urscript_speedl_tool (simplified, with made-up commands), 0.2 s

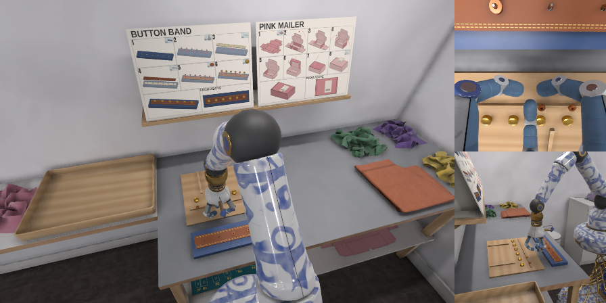R -34 725 474, 1 100 -1, -96 1 27, 19, tips 0 -18 133, 15 9 133, -15 9 133. Base. Head -15 41. Camera 769, 0 66 75, 100 0 0

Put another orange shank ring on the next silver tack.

speedl(in_tool([-0.106, 0.128, 0.004, 0.00, 0.00, 0.00]), a=5)
rq_move(220)
set_thumb([0.000, 0.000, 0.000])
set_index([0.000, 0.000, 0.000])
set_middle([0.000, 0.000, 0.000])
set_base([0.000, 0.000, 0.00])
set_head([0.00, 0.00])
